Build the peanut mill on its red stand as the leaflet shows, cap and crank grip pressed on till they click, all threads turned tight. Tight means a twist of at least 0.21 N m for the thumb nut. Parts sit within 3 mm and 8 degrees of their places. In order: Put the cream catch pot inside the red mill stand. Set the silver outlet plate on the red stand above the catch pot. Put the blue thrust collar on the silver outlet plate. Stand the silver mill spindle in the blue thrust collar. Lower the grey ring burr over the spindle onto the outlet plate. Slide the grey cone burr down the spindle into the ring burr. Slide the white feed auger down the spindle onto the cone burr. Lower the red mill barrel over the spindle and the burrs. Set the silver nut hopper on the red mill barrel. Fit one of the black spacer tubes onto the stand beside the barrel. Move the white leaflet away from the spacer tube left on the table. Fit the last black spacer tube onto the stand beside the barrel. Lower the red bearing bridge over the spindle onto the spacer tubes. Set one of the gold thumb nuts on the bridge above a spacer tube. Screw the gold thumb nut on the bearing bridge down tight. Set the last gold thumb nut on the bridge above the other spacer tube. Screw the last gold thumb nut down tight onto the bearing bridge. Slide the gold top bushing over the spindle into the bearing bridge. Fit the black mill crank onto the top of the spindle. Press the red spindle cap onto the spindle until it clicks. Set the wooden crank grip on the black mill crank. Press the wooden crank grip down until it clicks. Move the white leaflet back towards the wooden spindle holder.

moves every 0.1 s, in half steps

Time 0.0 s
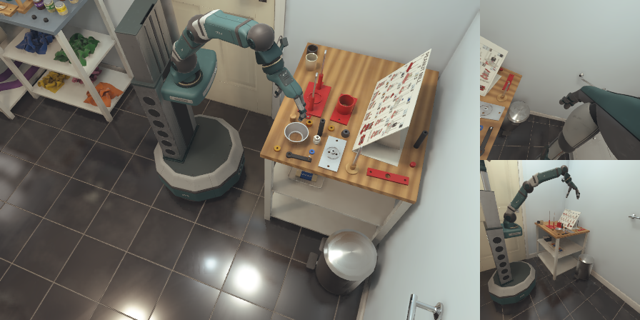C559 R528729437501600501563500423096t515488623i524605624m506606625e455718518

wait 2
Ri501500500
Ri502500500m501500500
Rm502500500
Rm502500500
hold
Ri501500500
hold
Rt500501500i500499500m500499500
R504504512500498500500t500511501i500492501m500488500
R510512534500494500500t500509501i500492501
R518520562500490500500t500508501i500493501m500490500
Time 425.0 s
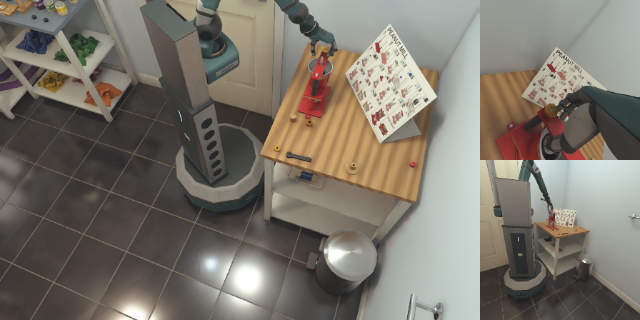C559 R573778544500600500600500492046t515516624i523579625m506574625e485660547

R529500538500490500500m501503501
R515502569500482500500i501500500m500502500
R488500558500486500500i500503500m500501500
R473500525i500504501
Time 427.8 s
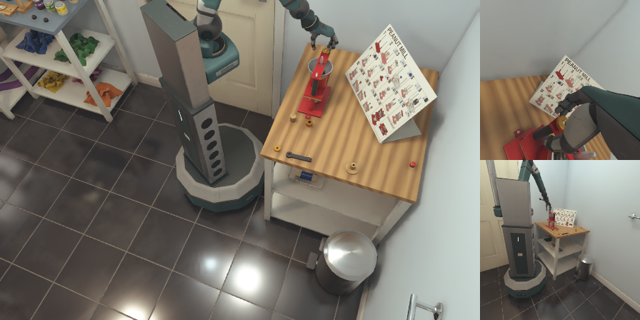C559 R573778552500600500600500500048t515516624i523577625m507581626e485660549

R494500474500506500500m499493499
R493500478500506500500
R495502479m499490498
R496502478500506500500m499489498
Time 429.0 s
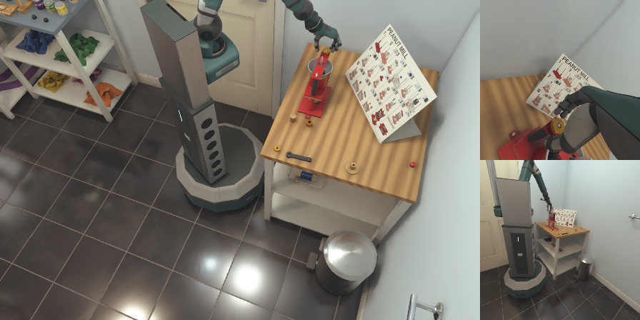C559 R577778552500600500600500500044t515516624i523574625m506577625e488661548

R473500525i501504500
R479500495500502500500
R493500483500504500500
R498500479500506500500
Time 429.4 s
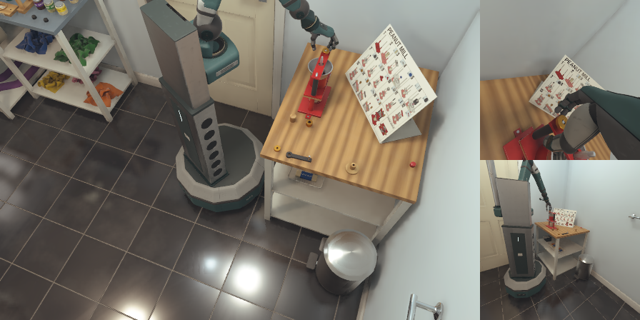C559 R573778552500600500600500500048t515516624i524577625m507581626e486660549

R493500478500506500500m499495500
R493500478500506500500m499494500
R497502480m499492499
R498502479500506500500i499498500m499491499
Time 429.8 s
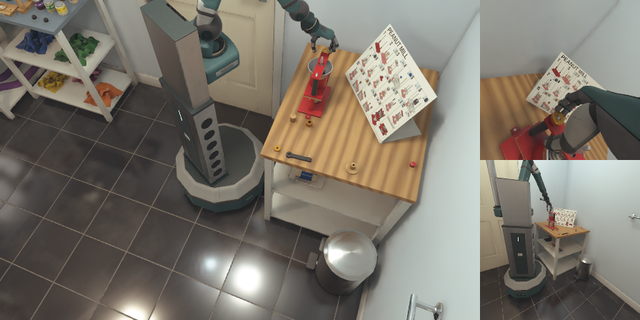C559 R573778548500600500600500497049t515516624i525581626m506580626e485660548

R496502475500506500500i498496500m500492498
R488500472499506502500i498495500m500494499
R487500474499506502500i498493499m500498499
R507502483i498491499m500503500
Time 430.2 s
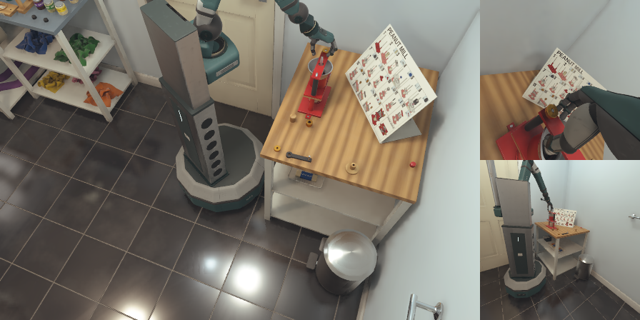C559 R572778544500600500600500493046t515516624i523582625m506573624e485660547

R530502499500500500500i499490499m500504501
R531500539500490500500
R515500569500484500500i501500500
R487498557500486500500i501503501
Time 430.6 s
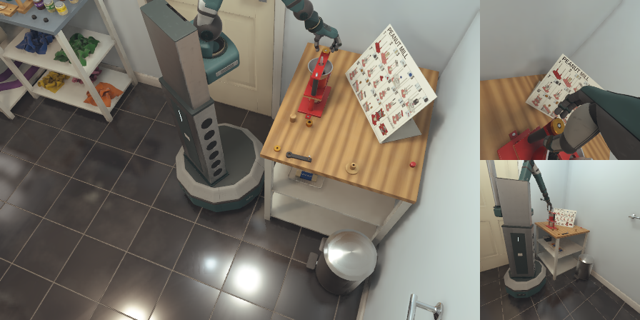C559 R577778552500600500600500500044t515516624i523574625m506577626e488661548

R471500524i501504501
R479500495500502500500
R493500483502506501500i500501500
R498502479
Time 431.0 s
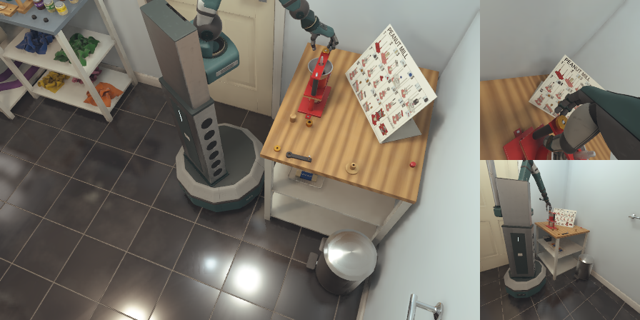C559 R573778552500600500600500499048t515516624i524577626m507582626e486660549

R493502478500506500500m499495499
R493502478m499494499
R495500479500504500500m499492498
R496502478499506502500m499491498
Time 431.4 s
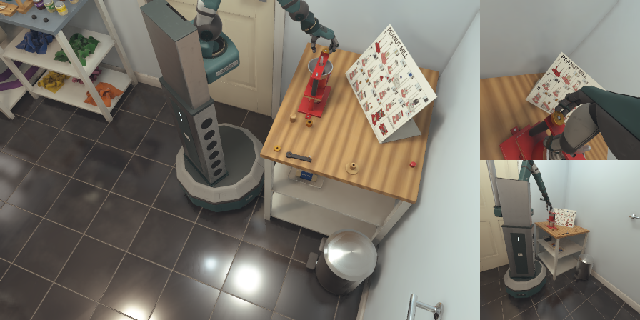C559 R573778548500600500600500497050t515516624i525581626m506580626e485660548

R497502473i499496499m500491498
R491500471500506500500i499494499
R487500474500508500500i498492499m500498500
R507500483i498491499m500503501
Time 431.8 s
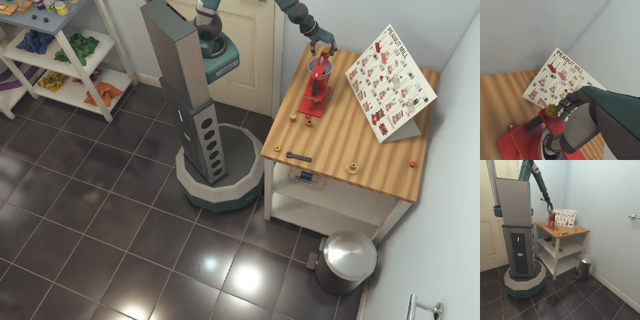C559 R572778544500600500600500492046t515516624i524582625m506573624e485660547

R529500501499500502500i499490499m500504501
R531502539499490502500i500493500
R515502569500482500500i501500500
R488498558i501503501m500501500
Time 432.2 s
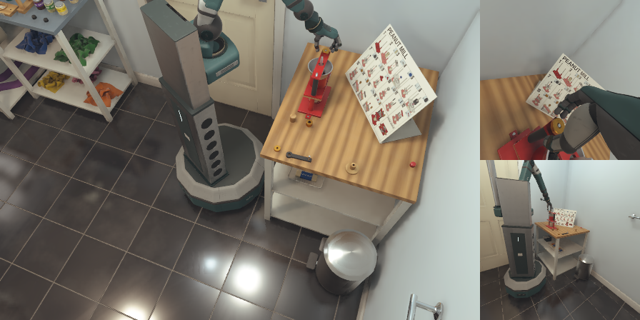C559 R577779552500600500600500500044t515516624i524574625m506577625e488661548

R471498524i500504500
R479500495
R493502483500504500500
R496502478500506500500
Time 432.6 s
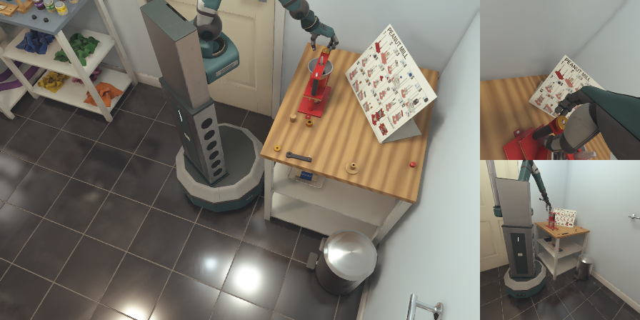C559 R573778552500600500600500500048t515516624i523577625m507581625e486660549

R493500478m499495500
R492500480499504502500
R497502480500504503500m499492499
R497502476502506501500i500498501m499491499
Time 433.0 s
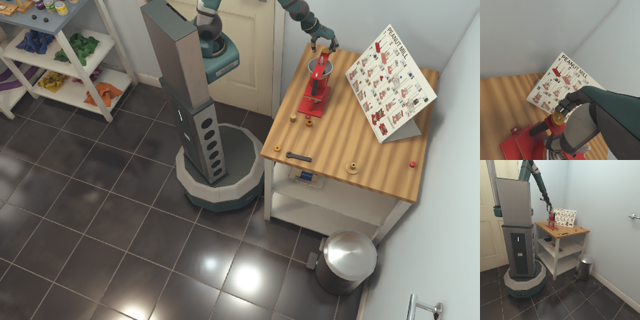C559 R573778549500600500600500497049t515516624i524581625m506580626e485660548

R495502472500508500500i499496500m500491498
R488502472500506500500i499494500
R489502475499506502500i499492500m500499500
R507502483i499491500m500503501
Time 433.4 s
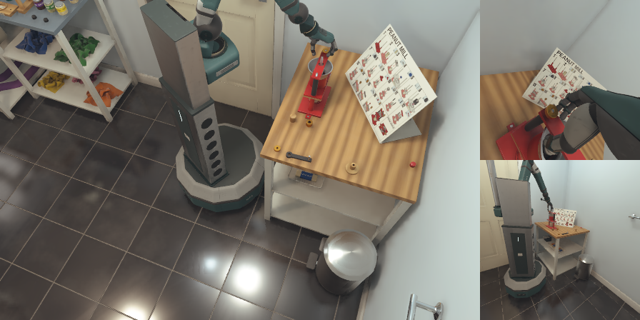C559 R572778544500600500600500493047t515516624i524582626m506573625e485660547

R527502492i499490500m500504501
R528502498500500500500i499492499
Ri500499499
Ri500503500
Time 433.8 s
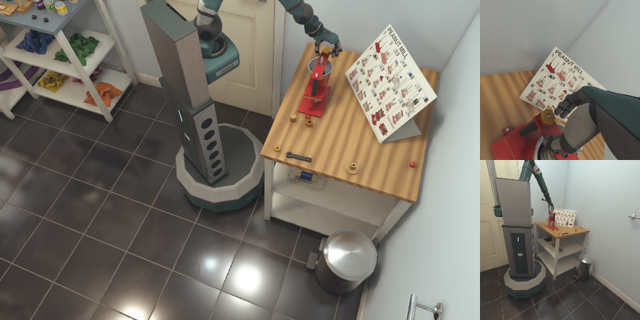C559 R576779543500600500600500493044t515516624i523573625m506577625e488661546

Ri500505500
R501500506500498500500
R504500540500490500500
R501500572500484500500
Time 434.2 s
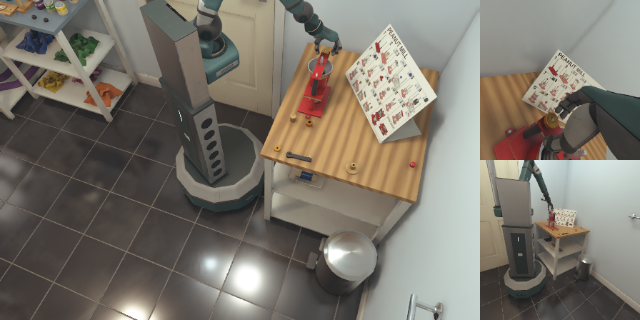C559 R577779546500600500600500495046t515516624i523577625m506577625e488661547

R487500560500486500500
R473500525
R477498494500502500500
R490500483500506500500
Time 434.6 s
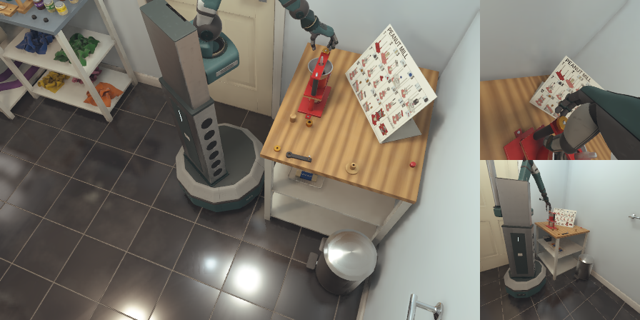C559 R573778552500600500600500500048t515516624i523577625m507581626e486660549

R498502479
R495502477500506500500m499495499
R493500478m499494499
R496500482502506501500m499492498
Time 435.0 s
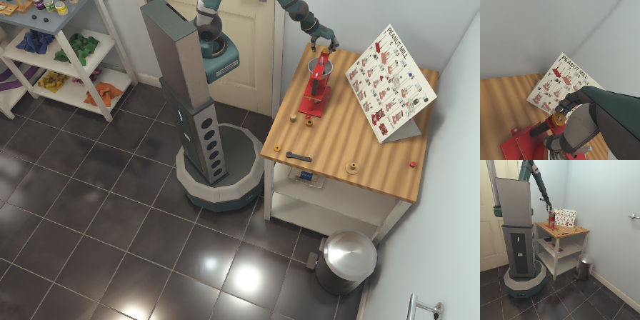C559 R573778549500600500600500497050t515516624i524580625m507582626e485660548

R498502479500506503500i500497500m499491498
R497502473499506502500m500491498
R489500470500506500500i499494500
R487500474500506500500i499493500m500499500
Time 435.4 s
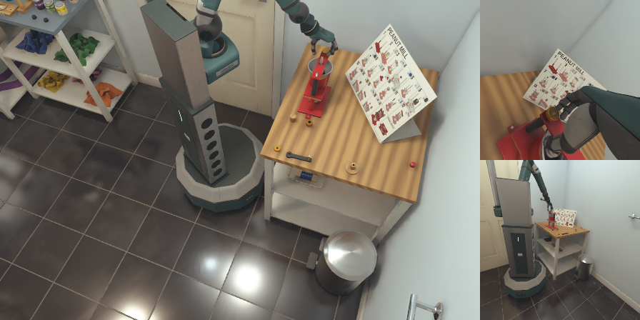C559 R573778545500600500600500493047t515516624i525583626m506573624e485660547

R507502483i499491500m500503501
R530502499499498502500i499490499m500504501
R529502538499490502500i499492499
R515500569500484500500i499500500
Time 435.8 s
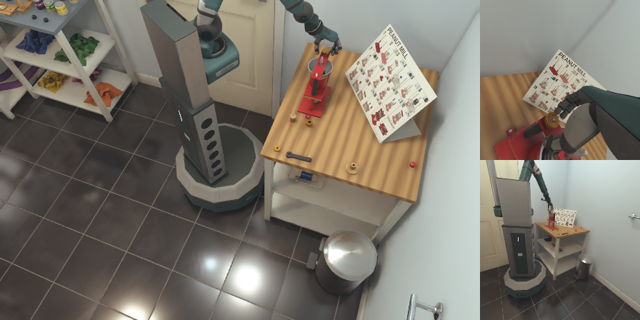C559 R577779548499600500600501497044t515516624i523573625m506577625e488661547

R487498557501486498500i500504500
R471500524
R478500497500502500500
R493500483502506501500
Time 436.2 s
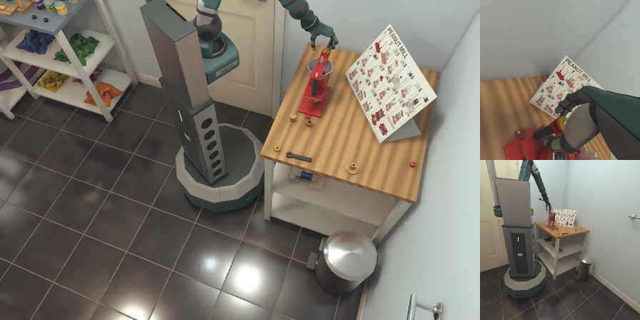C559 R573779553500600500600500500048t515516624i523577625m507581626e486660549

R498502479
R495502477500506500500m499495500
R493500478m499494499
R495500479500504500500m499492499
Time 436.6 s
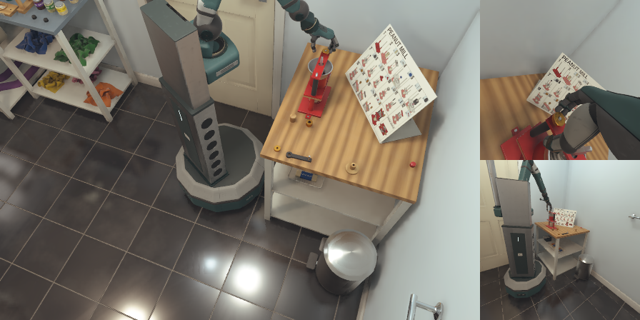C559 R573778549500600500600500497050t515516624i524580625m507582626e486660548

R496502478499506502500m499491499
R497502473
R490502473499506502500i499494501m500494499
R487502474500506500500i499493500m500499499
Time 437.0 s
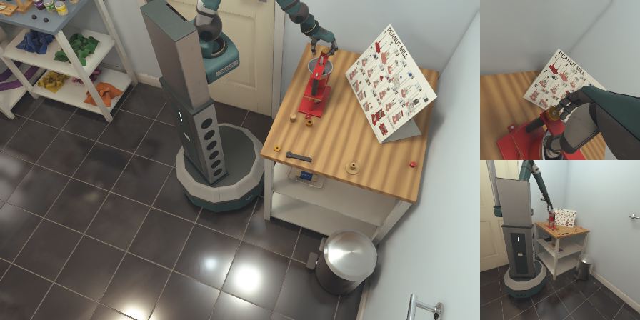C559 R573779546500600500600500494047t515516624i525583625m506574625e485660547

R506502482i499491500m500503500
R528502498i499490499
R531500539500490503500i499492500
R516500570500482500500i500499500
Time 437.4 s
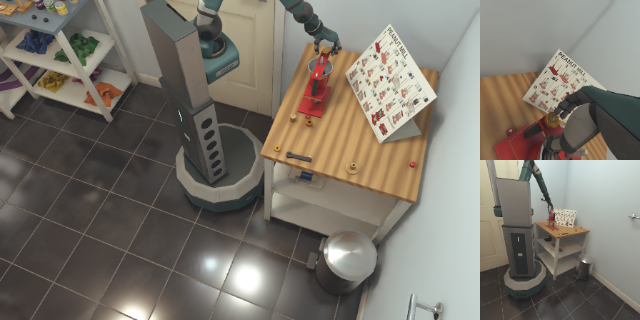C559 R577779548499600500600501497044t515516624i523573625m506576625e488661547

R488498558i500503500
R471500524i500504500
R479500495500502500500
R493500483500504500500
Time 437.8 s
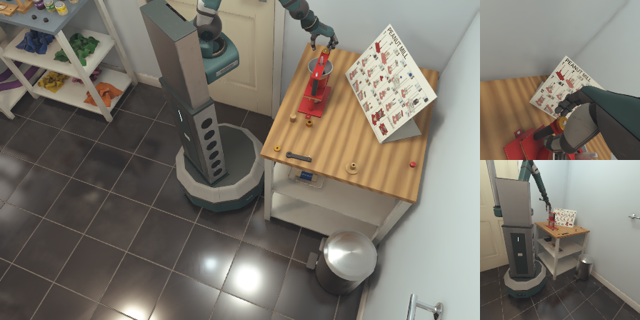C559 R573779553500600500600500500047t515516624i523577625m507581626e486660549

R496502478499506502500m500497500
R493500478m500496500
R492500480500506500500m500494499
R494502481m499492499
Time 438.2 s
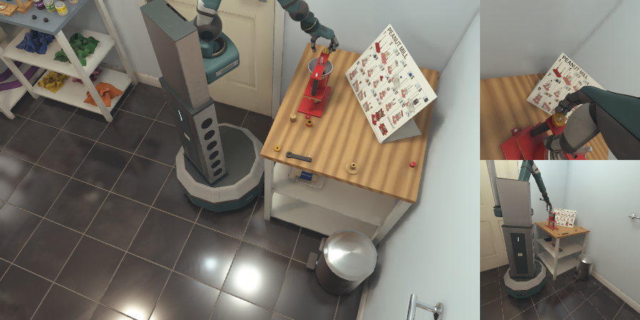C559 R573779549501600500600499497050t515516624i524580626m507582626e486660548

R496502478500506503500i500498500m499491498
R497502473500506503500m499491498
R489502470500506500500i499494499
R487502474500506500500i499493499m500498499
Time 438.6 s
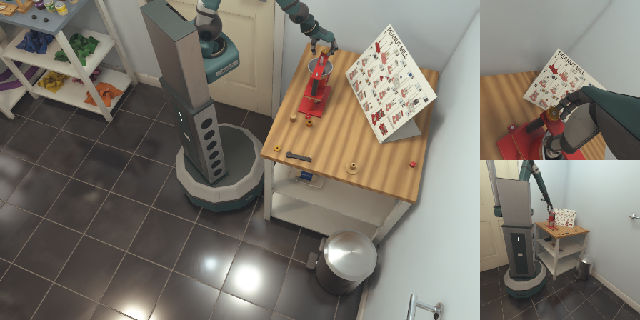C559 R573779545500600500600500493047t515516624i525583626m506573624e485660547

R506502482i499491499m500503501
R530502499499500502500i499490499m500504501
R531500539500490500500i499492499
R515500569500482500500i500500501
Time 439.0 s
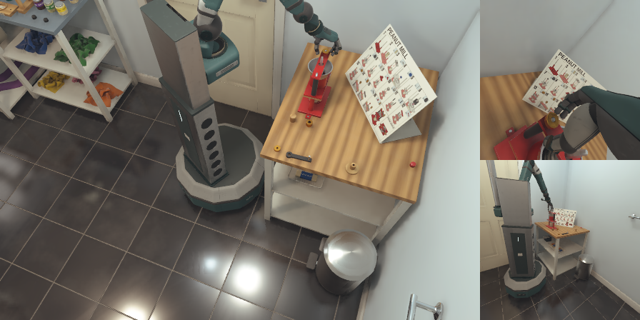C559 R577779548500600500600500497044t515516624i523573624m506577625e488661547

R488498558500486500500i500503501
R471500524i500504501
R479500495501502498500
R493500483500504500500
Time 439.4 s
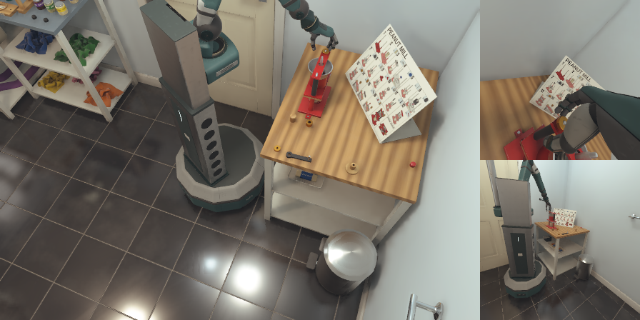C559 R573779553500600500600500500048t515516624i523577626m507581626e486660549

R496502478500506500500
R493502478502506501500m499495500
R493500478502506501500m499494499
R495500479m499492499
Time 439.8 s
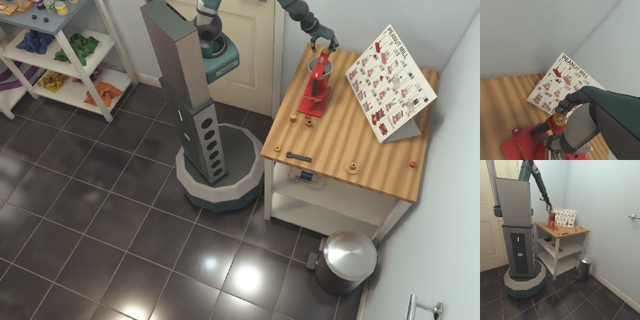C559 R573779549500600500600500497050t515516624i524579626m507582626e486660548

R497502476499504502500m499491498
R497502473499506502500m499491498
Ri499495499m500492498
R496500488m500496500
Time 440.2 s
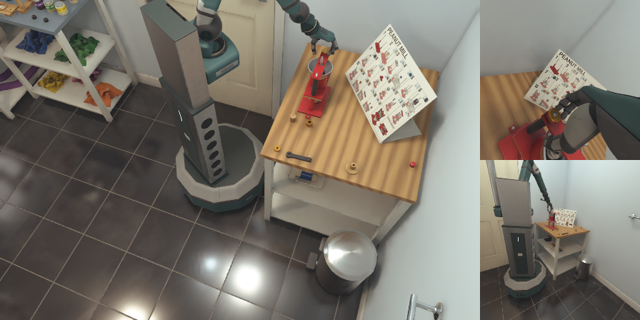C559 R573779546500600500600500495047t515516624i525583626m506573624e486660547

R497500493500502500500i499491499m500502501
Ri499491499m500504501
R495500497i499490499m500504501
R489500487500502500500
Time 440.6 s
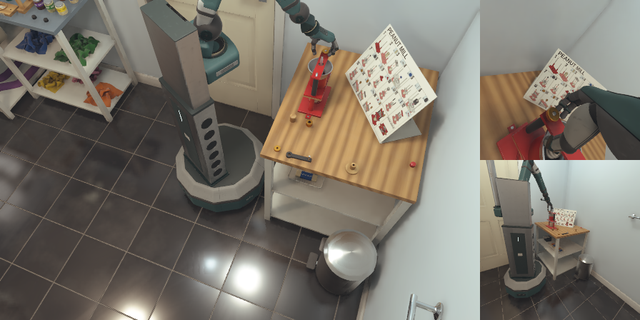C559 R573779545500600500600500494048t515516624i524581625m506576625e486660547

R488500482500504500500i498489499
R505502486i498488499
R526502501499498502500
R530502541499490502500i500492499
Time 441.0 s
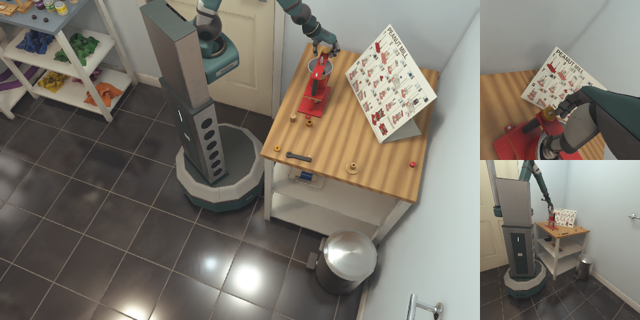C559 R576779544500600500600500494043t515516624i522571624m506577626e487661546

R515500572500484500500i500498500
R487498560500486500500i501500500
R471498524i501506501
R479500495501502498500i501507501
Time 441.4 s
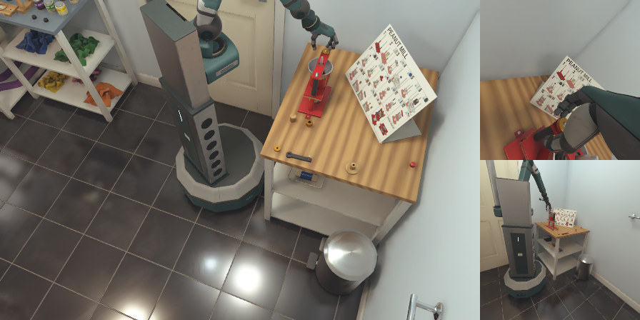C559 R573779553500600500600500501045t515516624i523573625m506580626e487660549

R493502483501506498500
R498502479500506500500i500503500m500496499
R493500478500506503500
R493500478m499494498
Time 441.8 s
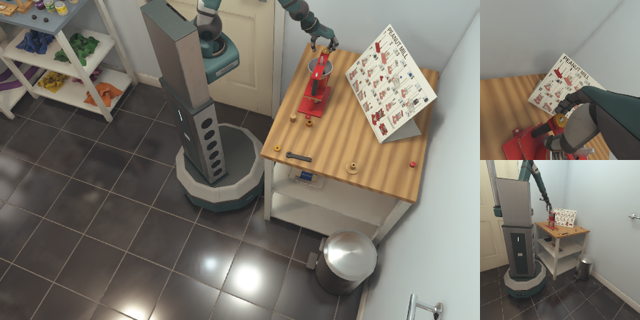C559 R573779550500600500600500498049t515516624i524577625m508584626e486660548

R495500479500504500500m498491498
R497502476500506500500m499490498
R496502470500506500500m499490498
R490502466499508502500i498497500m500491498
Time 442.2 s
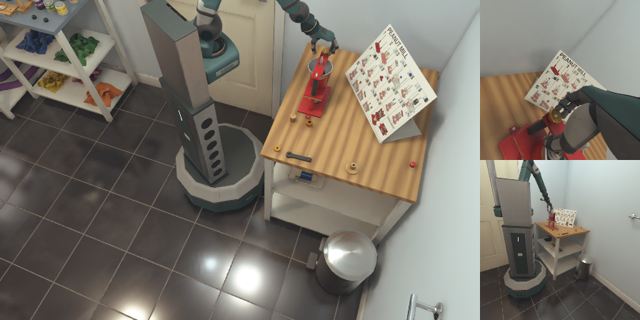C559 R573779546500600500600500495048t515516624i525582625m506575624e486660547

R486500471i498494500m500494499
R506500482500504500500i498491500m501502501
R530500499500500500500i499490500m500505502
R531502536500492500500i499492499
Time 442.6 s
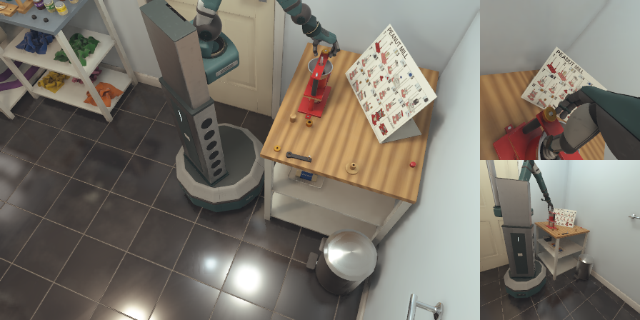C559 R576779545500600500600500493044t515516624i523575626m506576625e487661546

R515500569500484500500i500499500
R488498558500486500500i501503500m500501500
R473498525
R479500495500502500500
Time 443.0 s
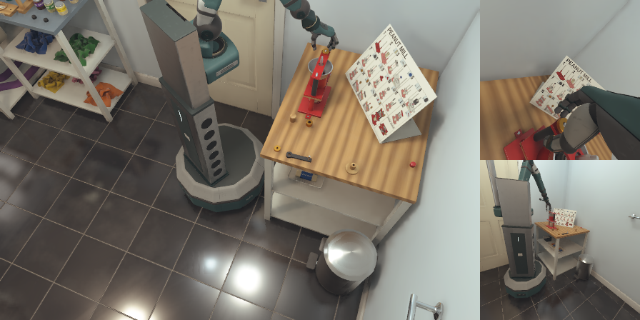C559 R573779553500600500600500501047t515516624i524576625m506580626e487660549

R493500483500504500500i500501500
R496502478500506500500
R493500478500506500500m499495499
R492500480m499493499
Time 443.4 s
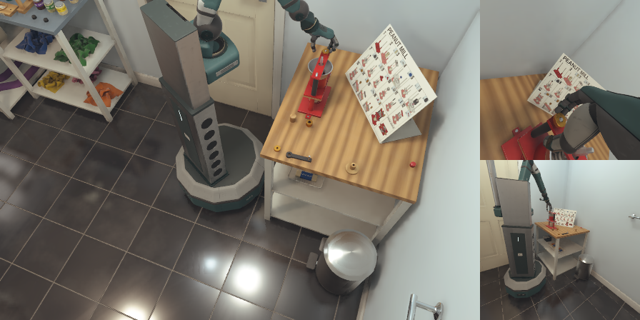C559 R573779550500600500600500498049t515516624i524577626m507583626e486660548

R497502480499504502500
R497502476500506503500m499490498
R495502472502508501500m500490498
R490500469500508500500
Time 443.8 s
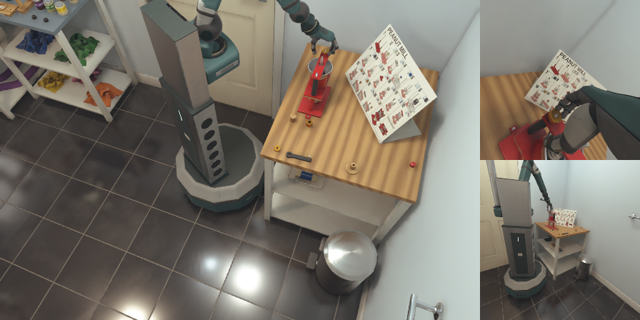C559 R573779546500600500600500494047t515516624i525583626m506574625e486660547

R486500471500506500500i498494499
R506500482i498491499m500503501
R530502496i499491499m500505501
R532502518500494500500i499492500
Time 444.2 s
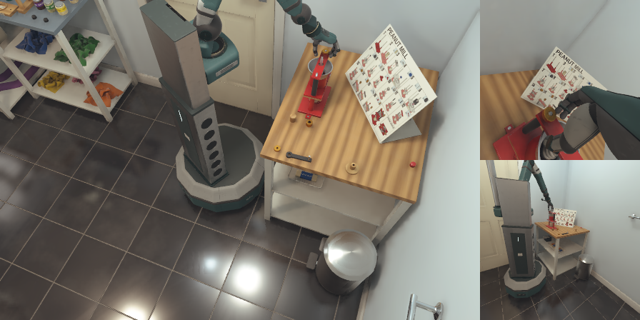C559 R576779544500600500600500493044t515516624i523575625m506576625e487661546

R517502534497490500500t500505500i500494500m500497500
R505500531492480501500i501497500
R501500516485474504500t500505500i501499500
R500500507482470502500t500506499i500498500m500498500
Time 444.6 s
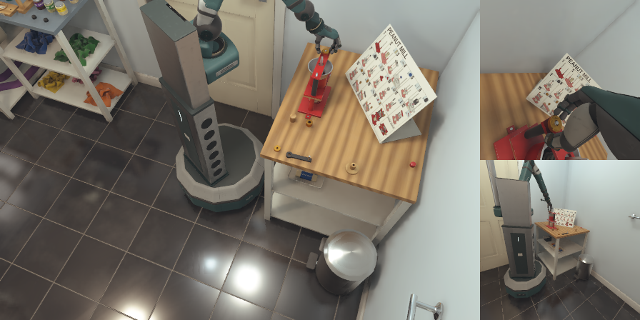C559 R577779548498600492600502508036t515521624i524571625m506572625e489661548

R499500504480470498500t500500499i500501500m500501500
R498500506481470496500t500506499i500497500m500497499
R498500506479470495500t500499500i500502500m500500501
R498502503479470495500t500499501m500500501
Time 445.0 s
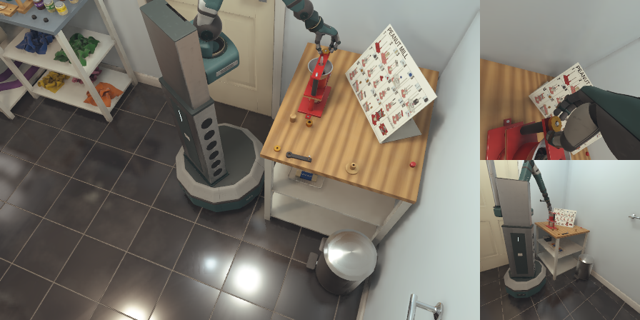C559 R577779549505597478596502529032t515524624i524570625m506571625e489661549

R498502503480472493500
R497502505480472491500
R497500505480474491500
R496500502487484494500
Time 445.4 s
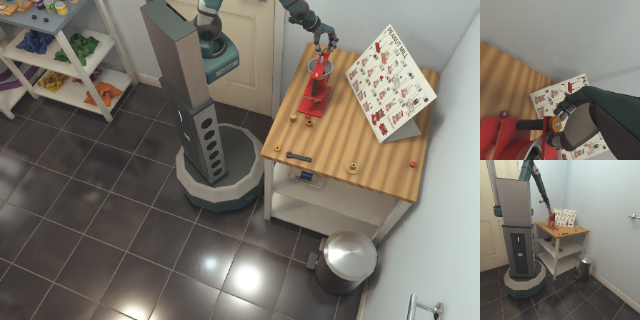C559 R577779549515593467589502546035t515522624i524572625m506572626e488661549

R500500500
hold
Rt500505500i500496501m500494500
hold
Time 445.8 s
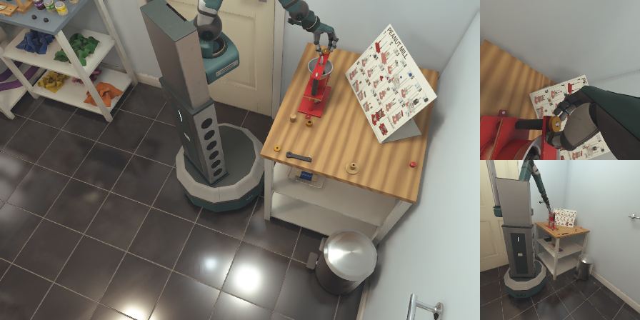C559 R577779549516593466588502547031t515524625i524571626m506569626e488661549

Rt500505500i500496500m500494499
Rt500505500i500493500m500494500
Rt500500499m500499500
Rt500501500i500499500m500499500
Rt501516495i499493497m500492496
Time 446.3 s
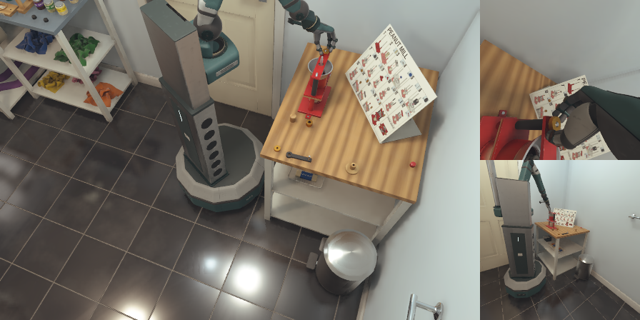C559 R577779549516593466588502547025t515526625i524566626m506566626e488661549

Rt503531489i498487495m499485493
R500500500502502501500i498486495
R500498500508510506500
R501498498516522509500t505531488i498485495m500485494
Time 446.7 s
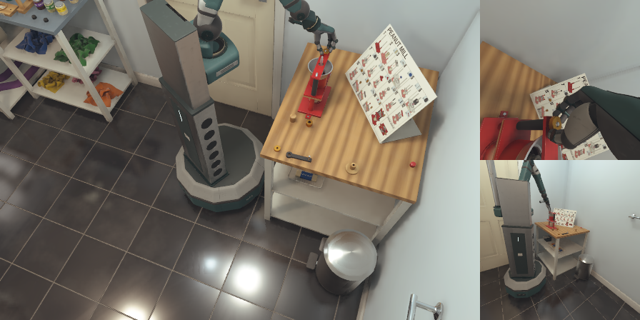C559 R577780549512594469590502543022t513528624i524565625m505565625e488661549

R502496497521530508500t506534485i498483494m500483492
R503496495521532508500t507538482i497482493m500481491
R503498495521532508500t508539482i497482493
R502498494523532506500
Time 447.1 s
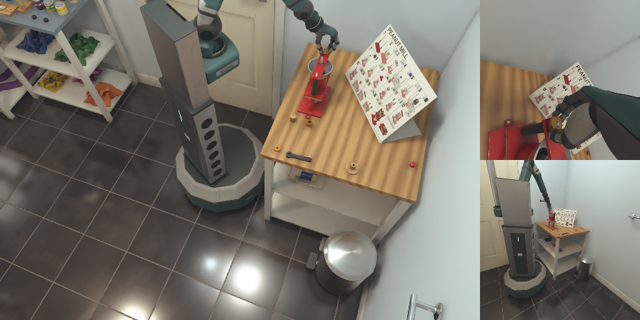C559 R577779549502598483597502522021t513529624i524563625m507565625e489661549

R502498494522532503500i497483494m498480491
R501498496522532503500
R499498494522532501500
R499500494520532499500
